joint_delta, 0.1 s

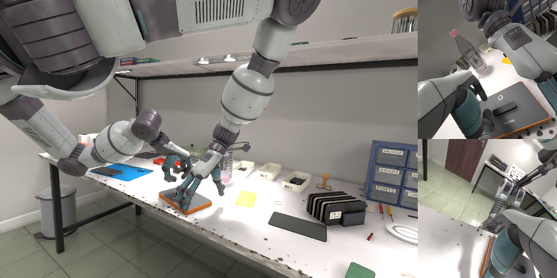R joints -30 134 15 118 -45 54 44, 435 -332 46, 1 0 -100, -93 36 0, 119, tips 21 -26 145, 30 142 146, 6 143 147. L joints 65 10 -73 124 6 -105 64, 480 -194 73, 2 -1 -100, -97 26 -2, 12, tips 24 -35 133, 26 -82 135, 9 -54 93. Torso joints 429. Base. Camera -155 -630 362, 89 43 -16, 45 -89 4

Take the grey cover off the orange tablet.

R497500500498501496500500t500500500i500499500m500499500 L482485474489471501513501t500500500i500500500m500500500 B500500500
